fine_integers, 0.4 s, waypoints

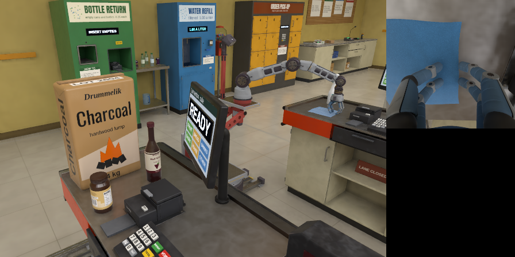R 673 -649 884, -1 0 -100, 6 -100 0, 29, tips 18 -23 147, 18 23 147, -18 23 147, -18 -23 147. Base. Camera -1566 -1768 1628, 55 75 -37, 80 -59 -1
67339,-64880,88423,31397,983,-101,2950,1842,-2275,14666,1842,2274,14675,-1842,2275,14676,-1842,-2286,14675,0,0,0

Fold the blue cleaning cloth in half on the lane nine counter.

67321,-64847,87782,31390,819,-83,3017,1842,-2343,14634,1842,2296,14616,-1842,2296,14616,-1842,-2294,14617,0,-1,0
